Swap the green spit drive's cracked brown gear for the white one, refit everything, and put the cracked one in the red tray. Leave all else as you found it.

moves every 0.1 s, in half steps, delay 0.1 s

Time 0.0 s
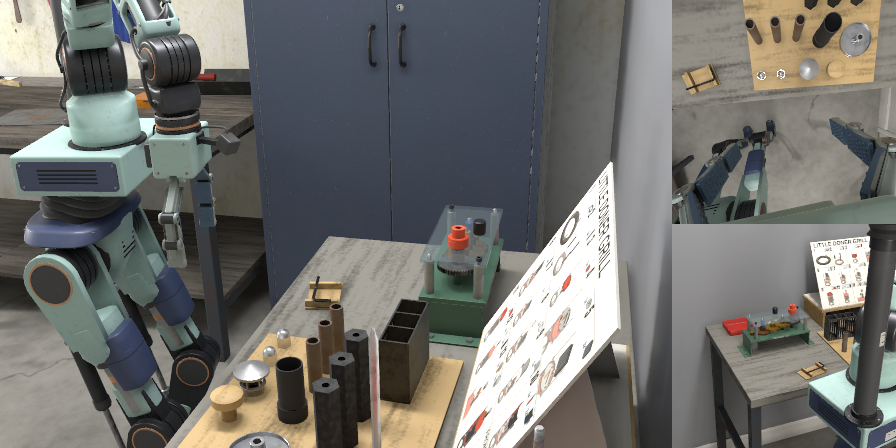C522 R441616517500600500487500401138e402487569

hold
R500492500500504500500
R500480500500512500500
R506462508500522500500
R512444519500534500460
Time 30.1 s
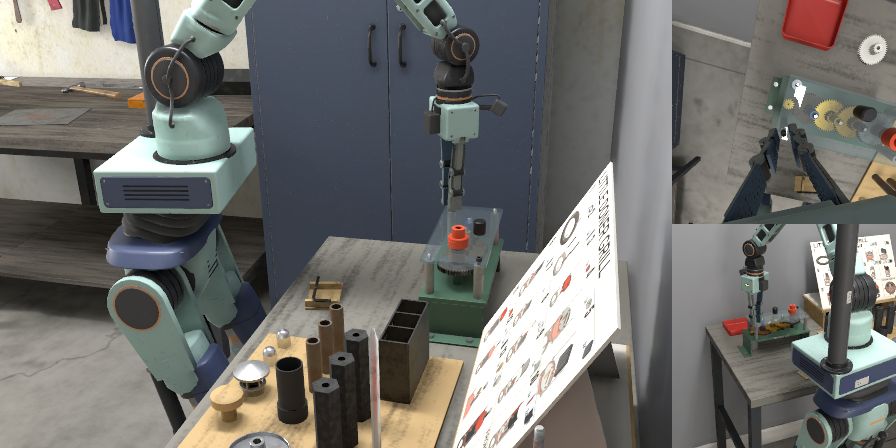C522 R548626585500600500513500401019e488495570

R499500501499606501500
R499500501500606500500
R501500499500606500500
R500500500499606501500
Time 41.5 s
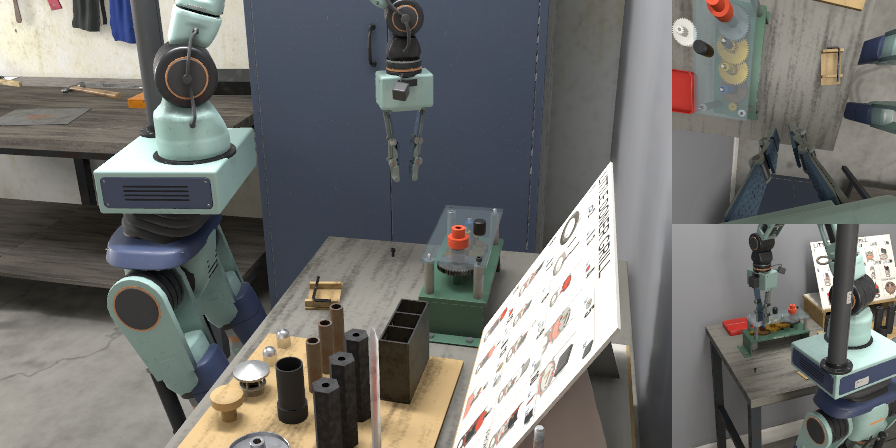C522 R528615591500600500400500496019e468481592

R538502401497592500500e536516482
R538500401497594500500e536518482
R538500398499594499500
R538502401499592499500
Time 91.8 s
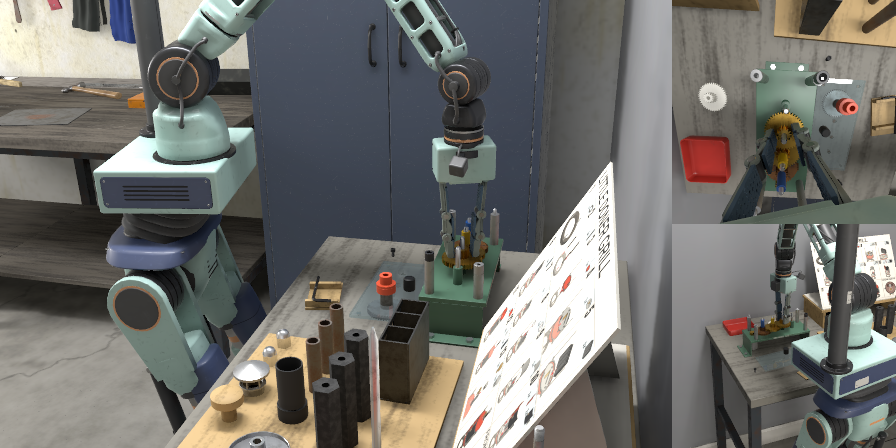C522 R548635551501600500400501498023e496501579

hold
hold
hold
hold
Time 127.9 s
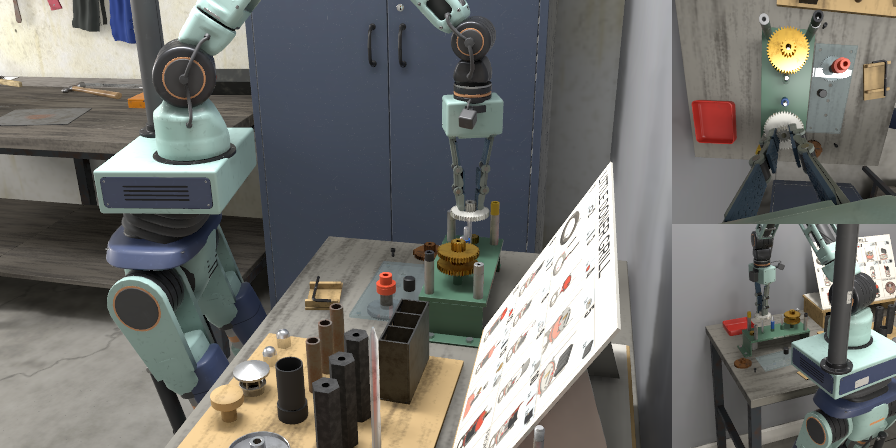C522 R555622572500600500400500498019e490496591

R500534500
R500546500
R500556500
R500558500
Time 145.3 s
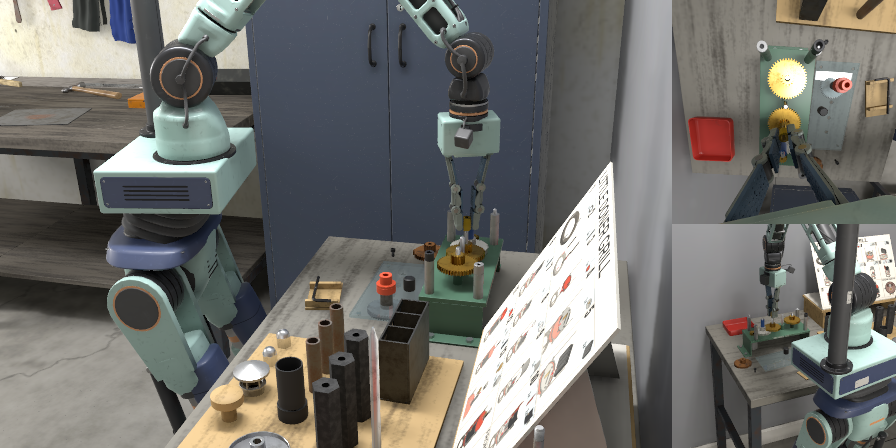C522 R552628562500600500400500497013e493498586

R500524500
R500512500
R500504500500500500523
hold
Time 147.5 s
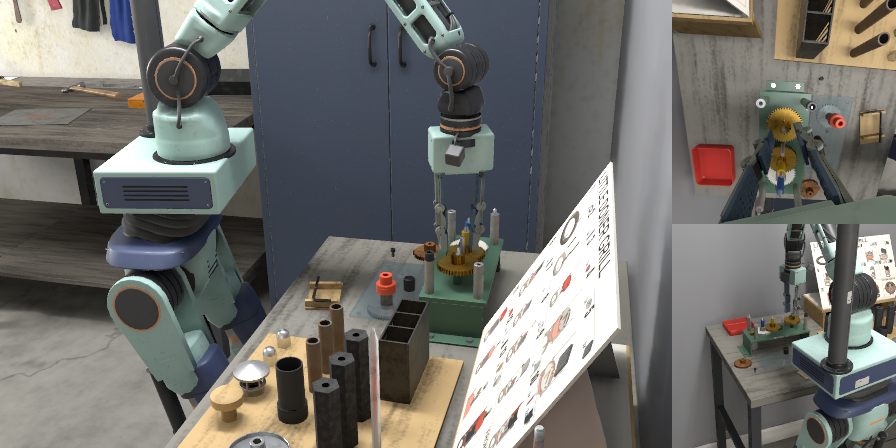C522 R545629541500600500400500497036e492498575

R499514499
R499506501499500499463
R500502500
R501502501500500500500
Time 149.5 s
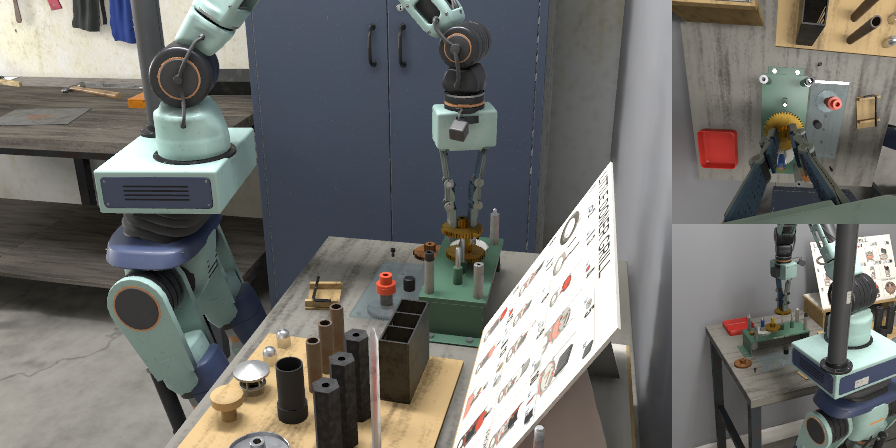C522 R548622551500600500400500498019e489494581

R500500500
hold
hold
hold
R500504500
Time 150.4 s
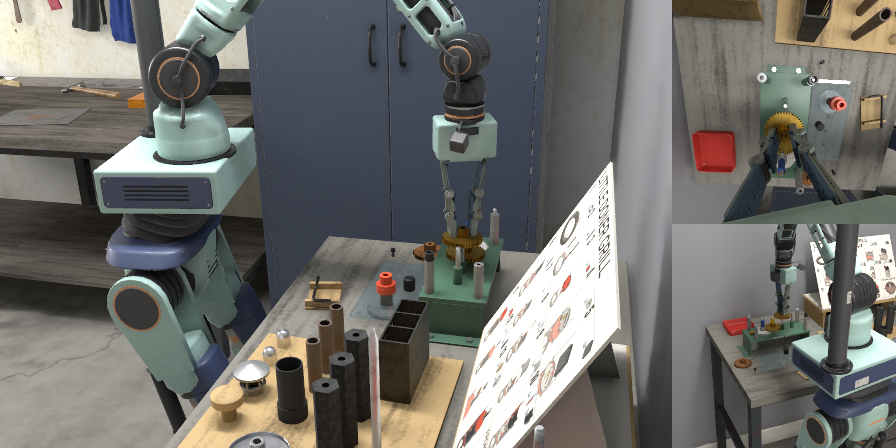C522 R548626551501600500400501498019e491496581

R500544500
R500534500
R500520500
R499508501
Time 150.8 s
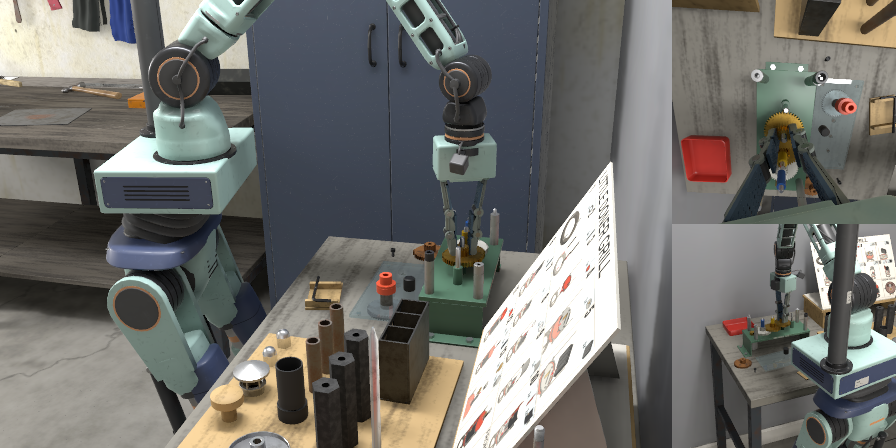C522 R548635551501600500400501498019e495500579

R500502500
hold
hold
R500502500500500500517
hold
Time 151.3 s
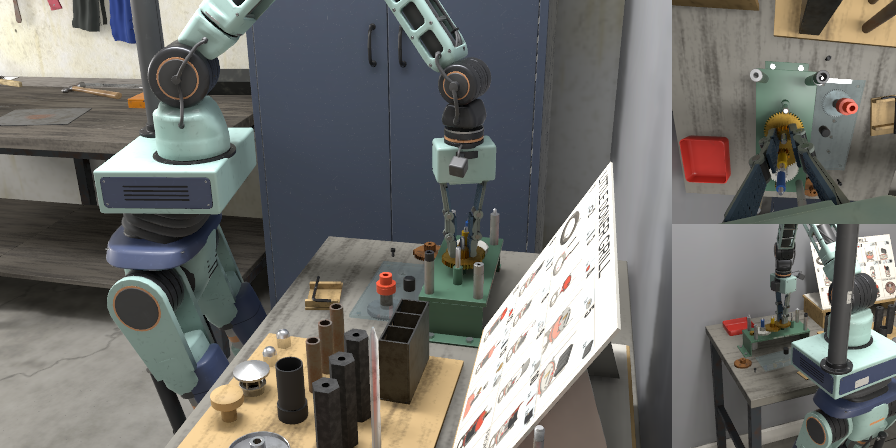C522 R548635551501600500400501498019e496501579

hold
hold
hold
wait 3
R500488500
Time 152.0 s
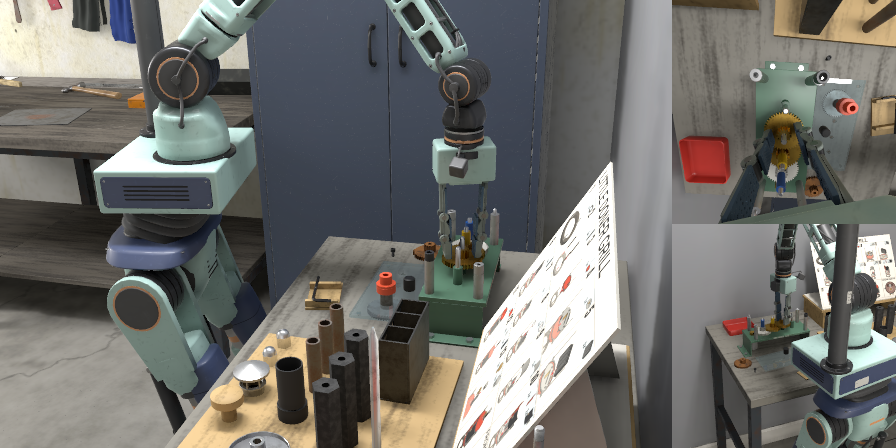C522 R548635551501600500400501498036e496501579

R500472500
R499450499
R496438496
R482450481
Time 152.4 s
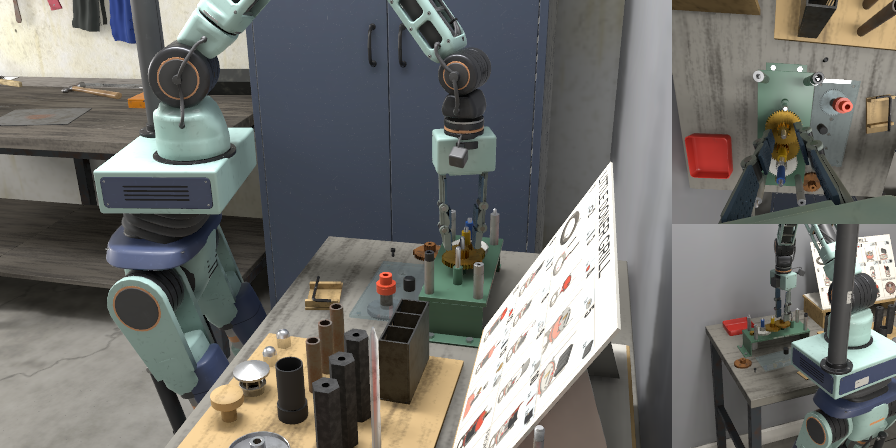C522 R548630551501600500400501498036e493498580

R465474462
R450490442
R440498433
R446510441
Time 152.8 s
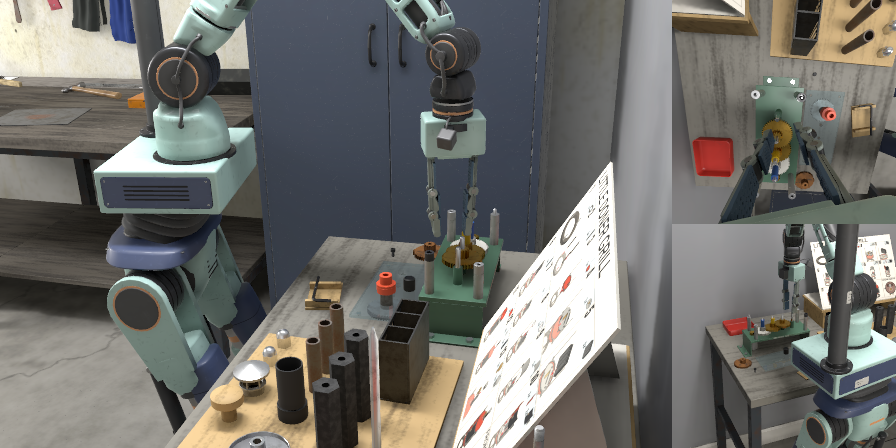C522 R541622544501600500400501498036e486492577

R460520457
R479524478
R493522493
R500514500
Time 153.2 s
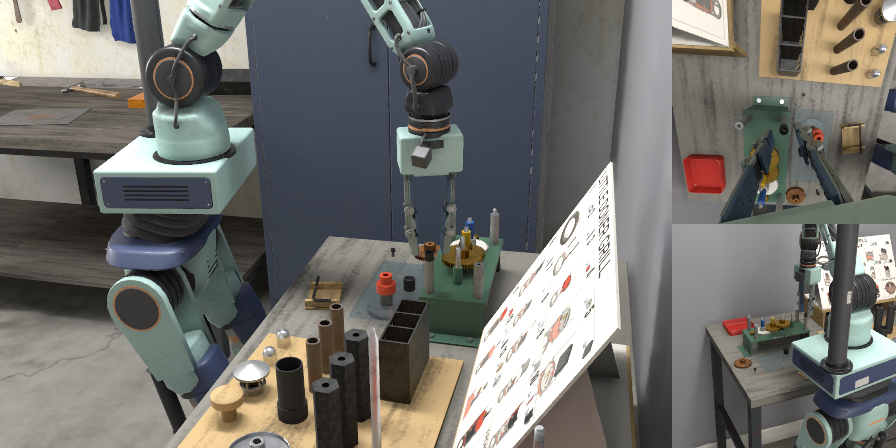C522 R532626534501600501400501498036e485492571

R501506501500500500463
R500504500
hold
hold
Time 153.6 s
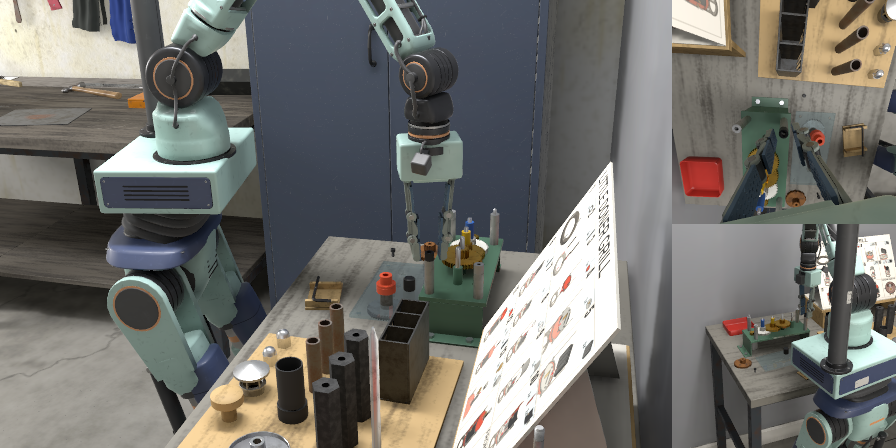C522 R532628534501600500400501498023e486493571

hold
R500490500
R501480501
R506468505
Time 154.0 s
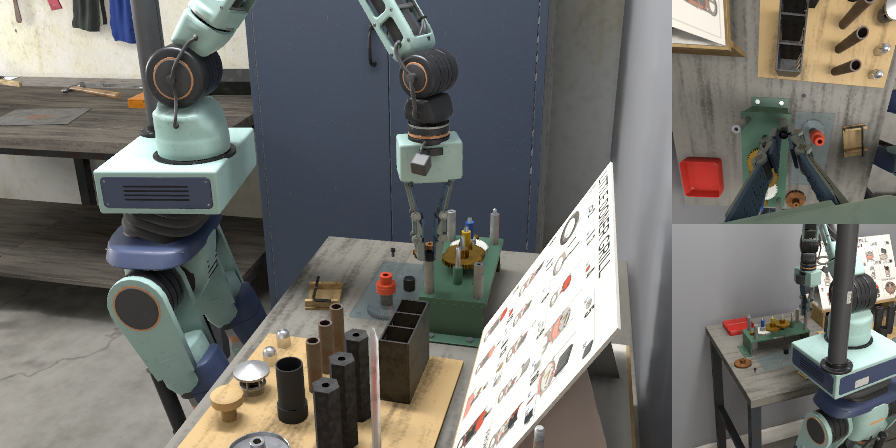C522 R532627534501600500400501498013e486493571

R512462514
R526474530
R543490548
R553500558
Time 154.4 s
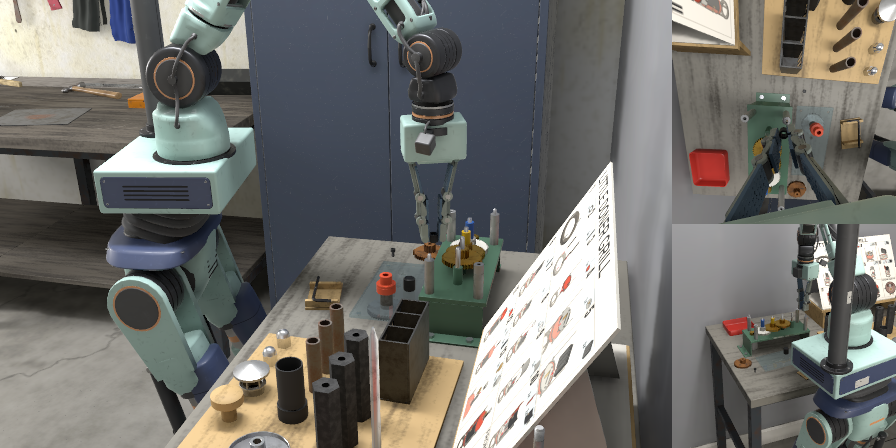C522 R535620537501600500400501498013e483490574

R553502558
R544508547
R531514534
R516518518
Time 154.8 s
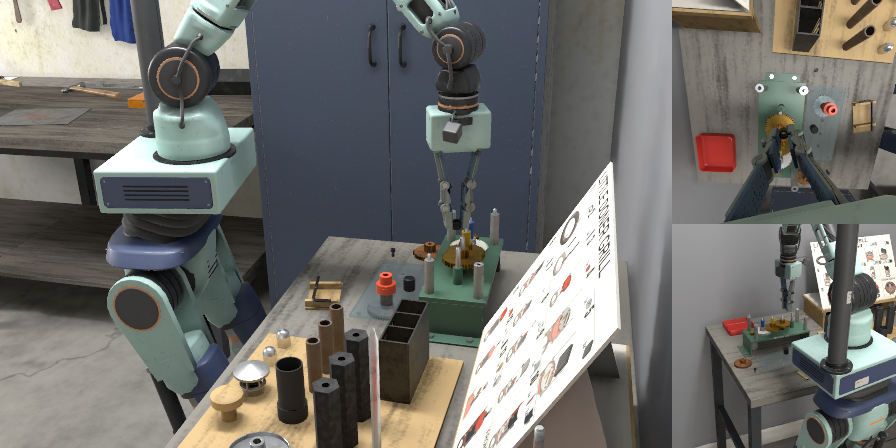C522 R546621549500600500400500498013e488493580

R507518507
R501512501
hold
R499500499
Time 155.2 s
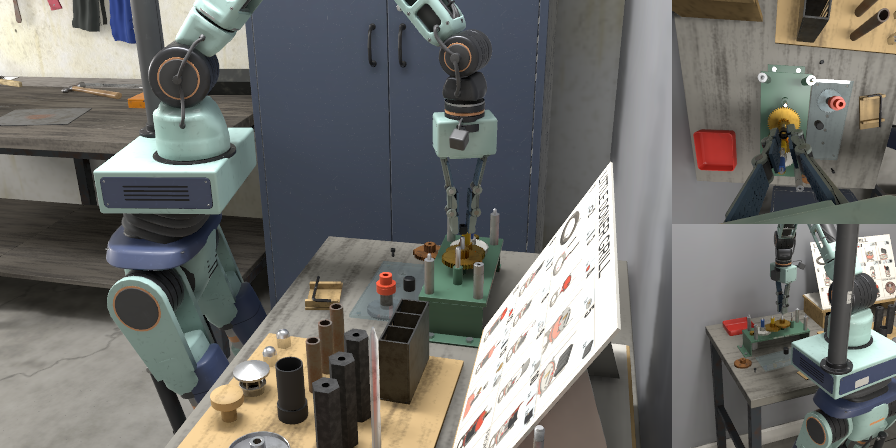C522 R548624551501600500400501498013e490495581

hold
hold
hold
R500506500
R500514500
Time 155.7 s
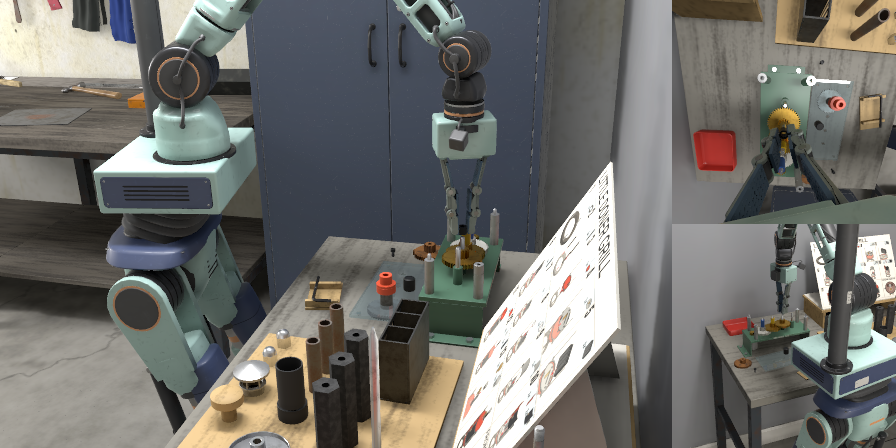C522 R548624551501600500400501498013e490495580

R500524500
R499528501
R500526500
R500520500
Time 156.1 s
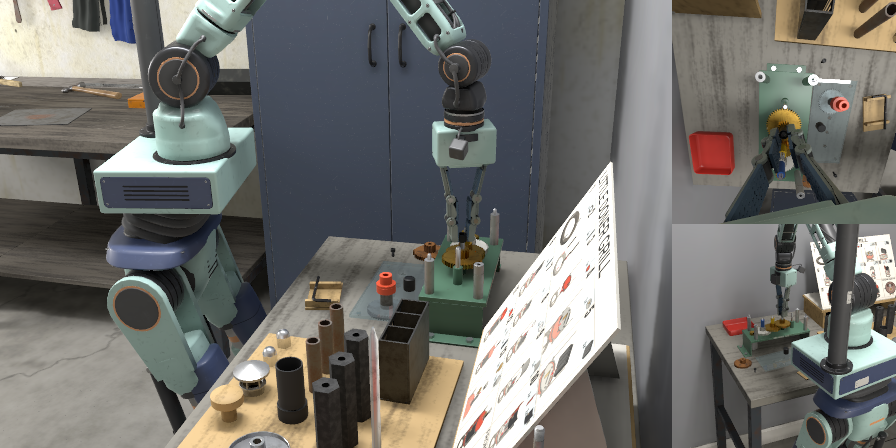C522 R548629552501600500400501498013e493497580

R500510500
R500504500500500500523
hold
hold
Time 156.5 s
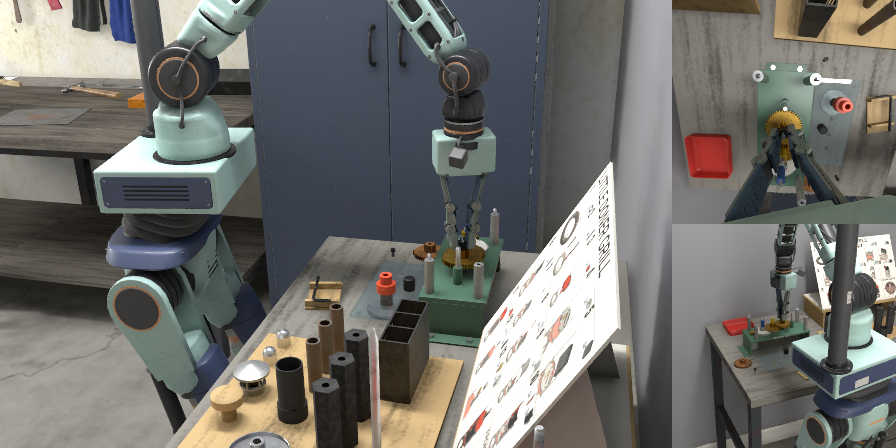C522 R548632551501600500400501498017e494499579

hold
hold
hold
R500488500500496500500
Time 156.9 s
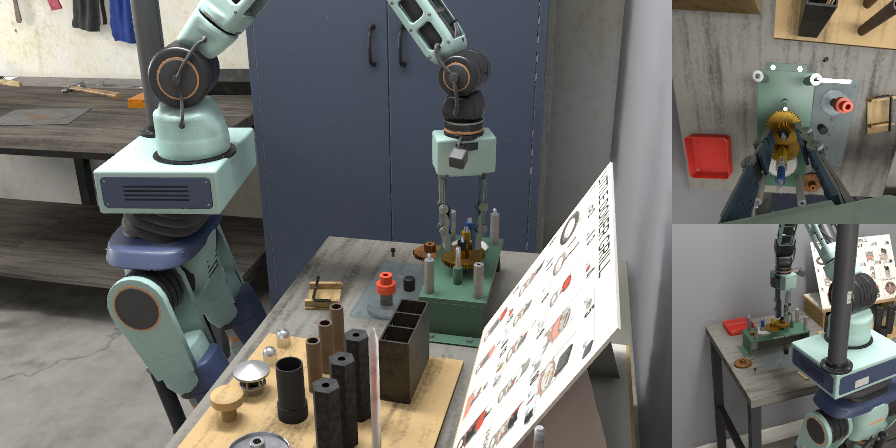C522 R548632551501600500400501498036e494499580

R499476501499492501500
R493464504497484500500
R483460509497478500500
R462472520499476501500
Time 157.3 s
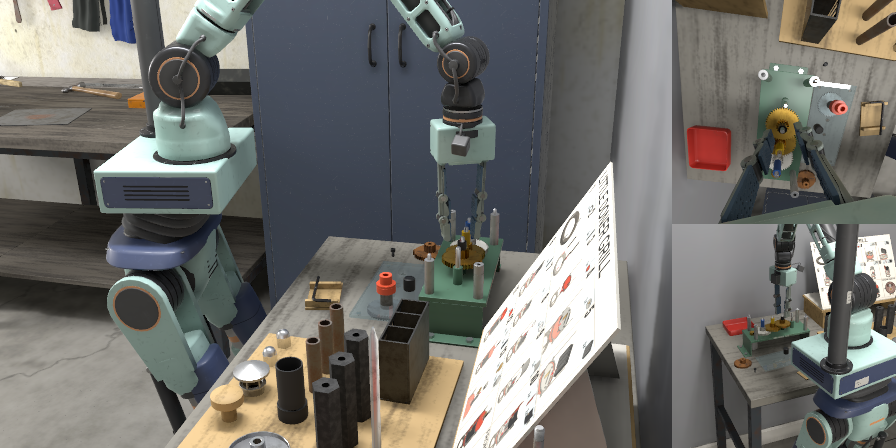C522 R547626552501600499401501489036e491496580

R443490534499472501500
R433502542499468501500
R431510542497466503503
R442524536497468503500
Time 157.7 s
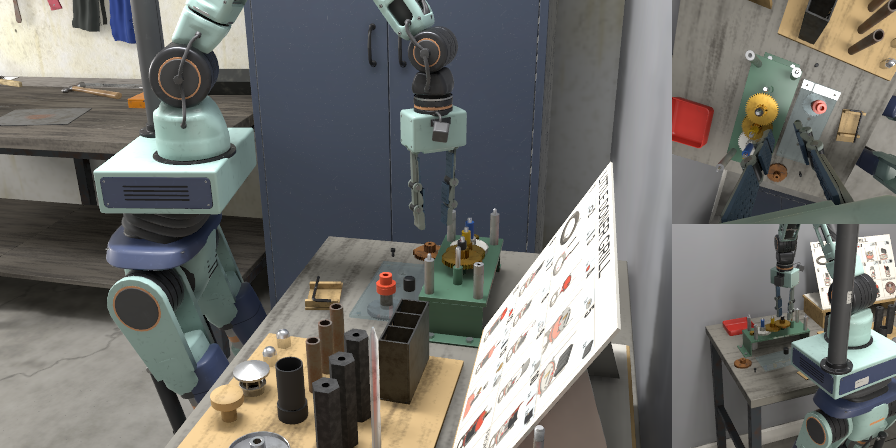C522 R535624559500600498406500467036e482489583

R457540528497468503500
R475556515499468504500
R488566507500472503500
R494554503499480501500
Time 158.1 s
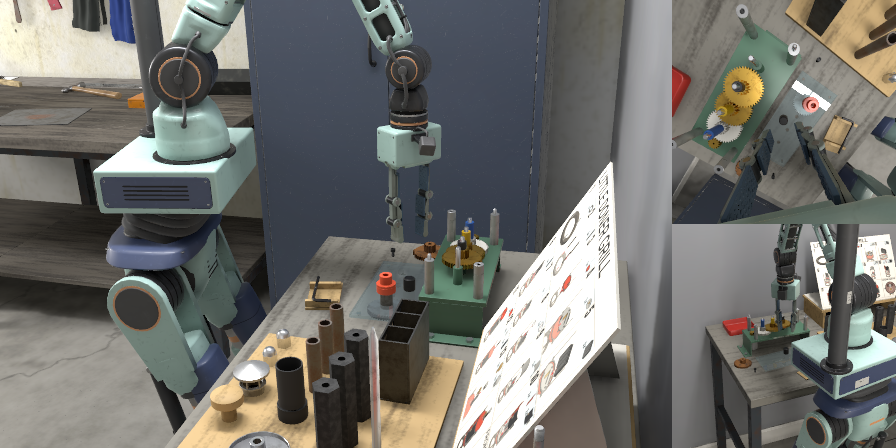C522 R527634565499600496416497445039e482489584

R499534501499488501500
R500514500500494500500
R500506497
hold
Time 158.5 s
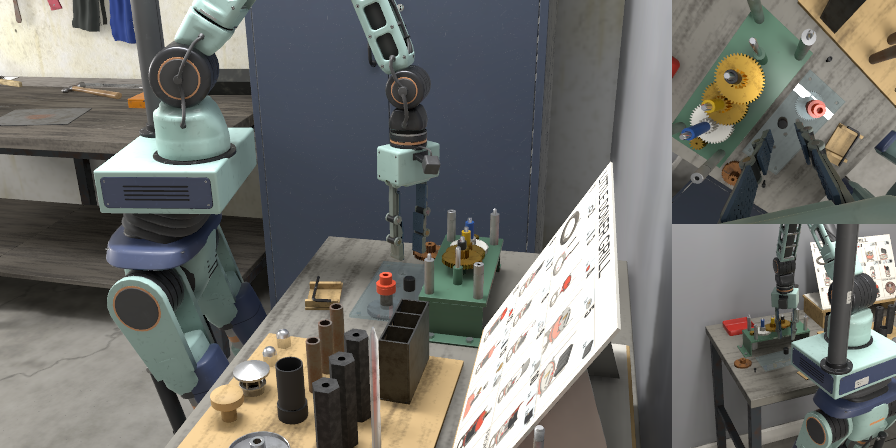C522 R526640565499600495421496438039e488493583

hold
hold
R501510501
R501522501
R503536500
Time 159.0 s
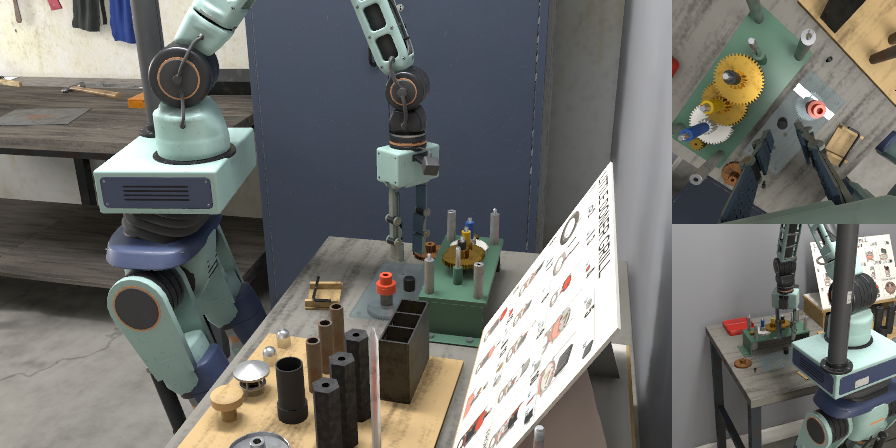C522 R526641565499600495421496439039e489494582

R501546499
R501550499
R500546500
R501534501
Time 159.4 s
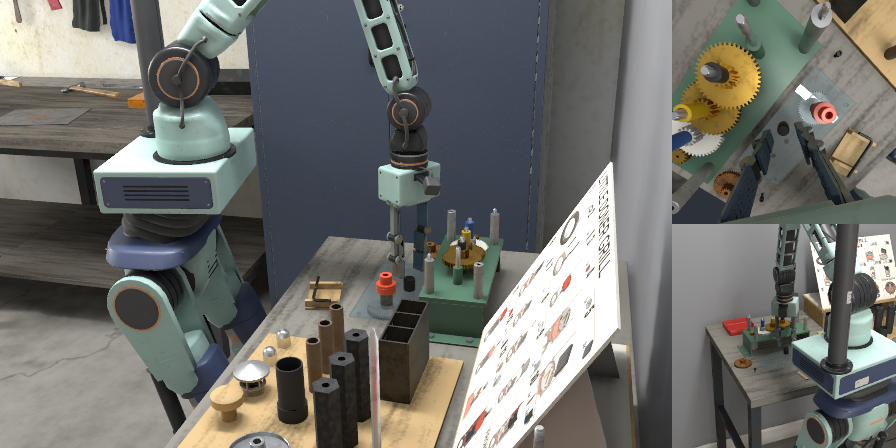C522 R527651565499600495421496439039e496500581

R501522501
R499512501
R500504500500500500460
R499502499
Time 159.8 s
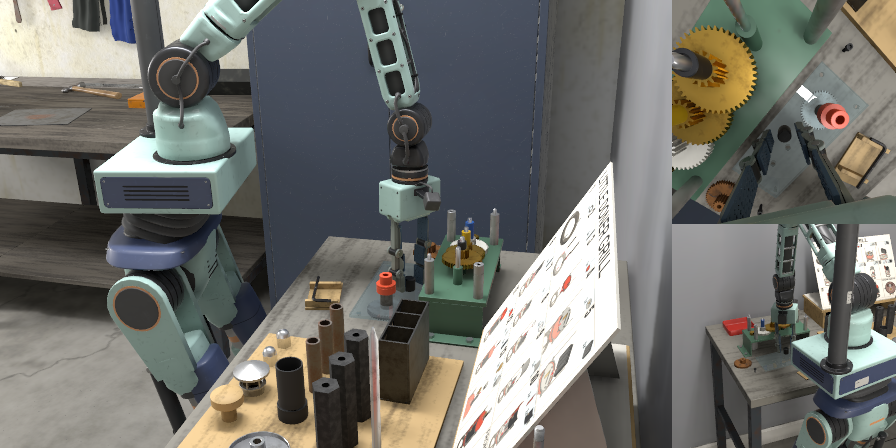C522 R527656565499600495421496439039e499504580

hold
R500502500
hold
hold
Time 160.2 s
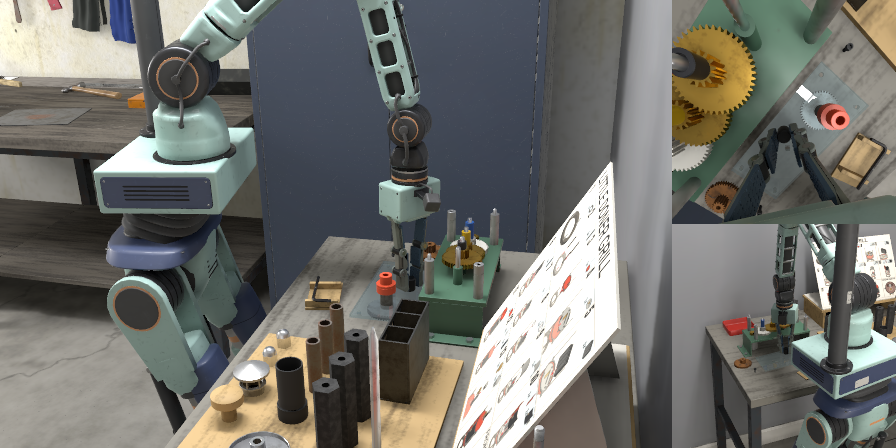C522 R527657565499600495421496439021e500505580

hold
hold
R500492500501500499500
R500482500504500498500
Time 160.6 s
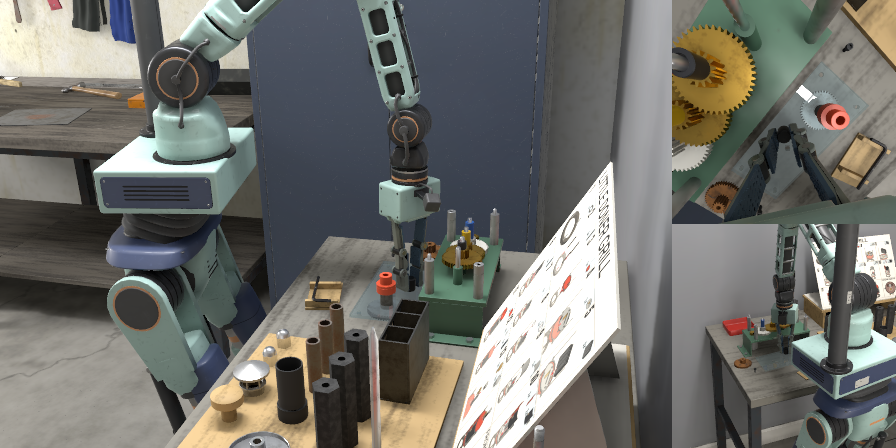C522 R527657565499600495421496439020e500505580

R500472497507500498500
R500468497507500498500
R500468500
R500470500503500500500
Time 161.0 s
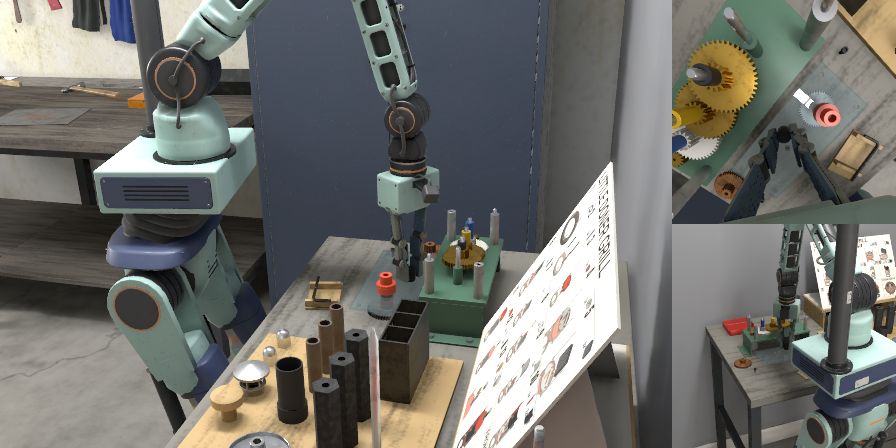C522 R527651564500600500421500439021e495500576

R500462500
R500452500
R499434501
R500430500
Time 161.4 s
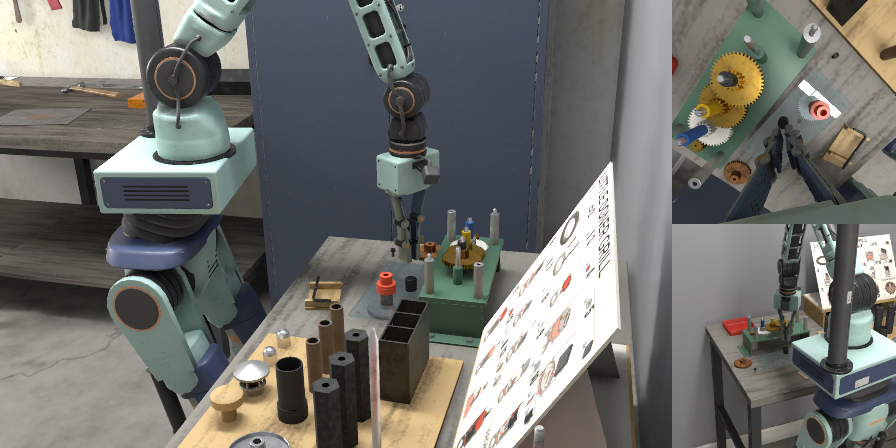C522 R527641564501600500421501439001e489495576

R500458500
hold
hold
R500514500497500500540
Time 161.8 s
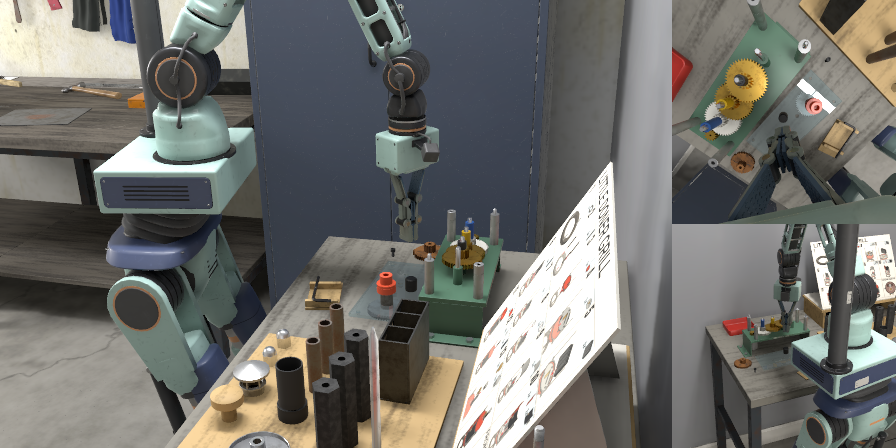C522 R527634565501600500421501439000e482489578

R500526500493500502500
R501532501492500503500
R503528500493500502500
R500518500
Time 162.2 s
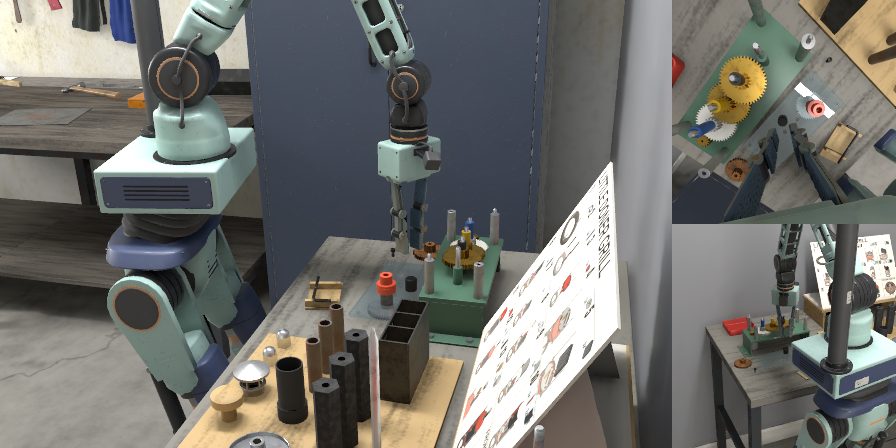C522 R527639565499600496421497439029e486492581

hold
hold
R500500500
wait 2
R501510499500502500500
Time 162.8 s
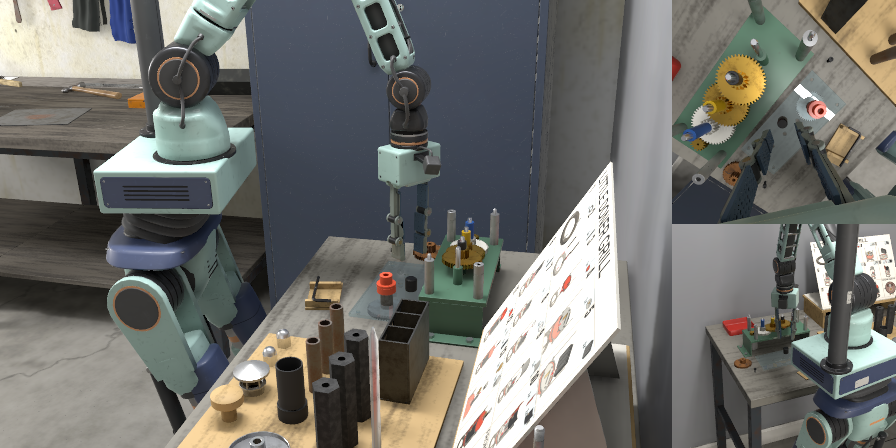C522 R527641565499600495421496439040e488494582

R501522499500504500500
R504538498500504500500
R503546497500506500500
R501550499
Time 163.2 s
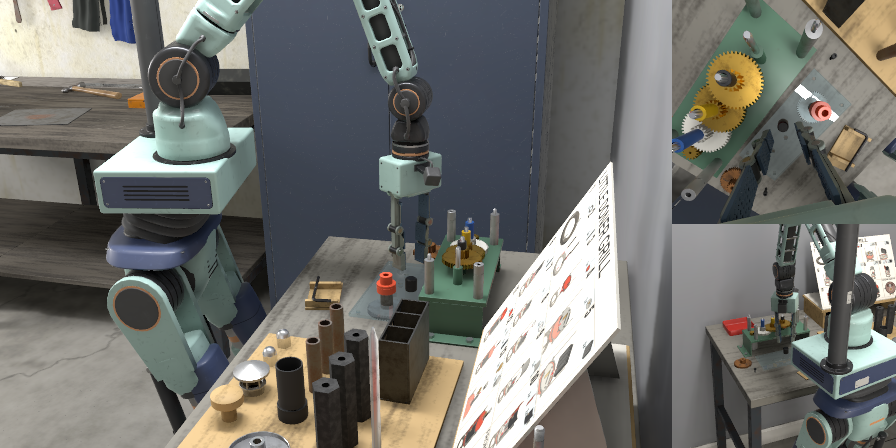C522 R527647564499600495419496441040e492497581

R500546500
R501534501
R501522501
R500512500
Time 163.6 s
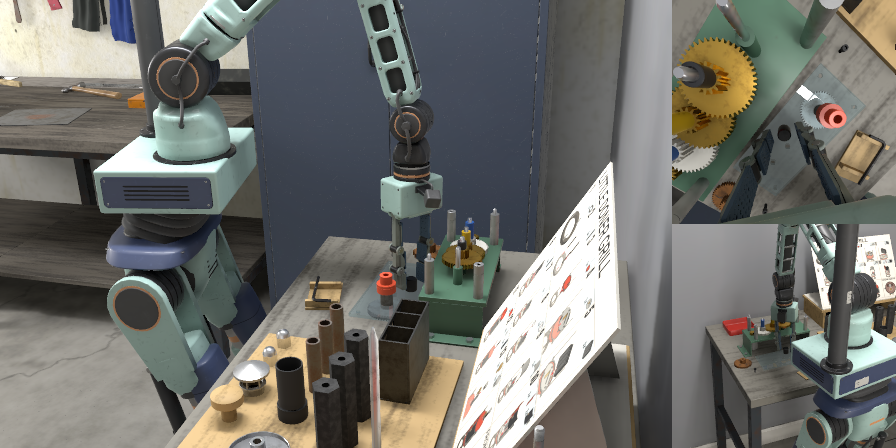C522 R528655564499600495419496442040e499504580

R500506500500500500460
hold
R500502500
hold
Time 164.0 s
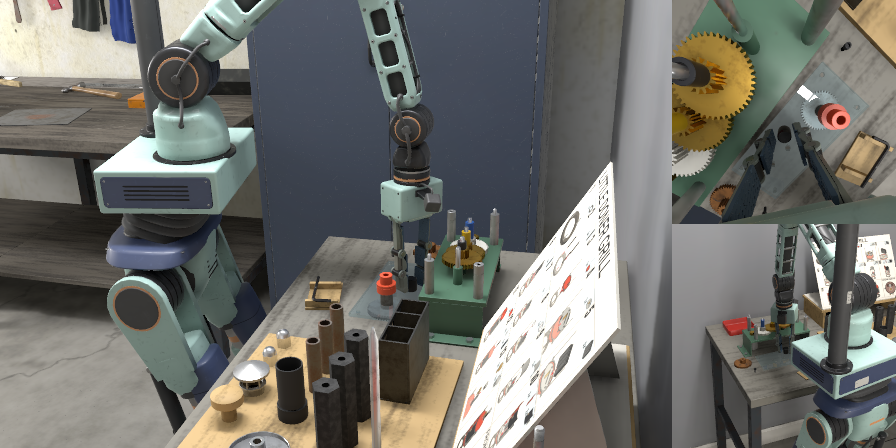C522 R528657564499600495419496442026e500505580

hold
hold
hold
R500492497503500500500
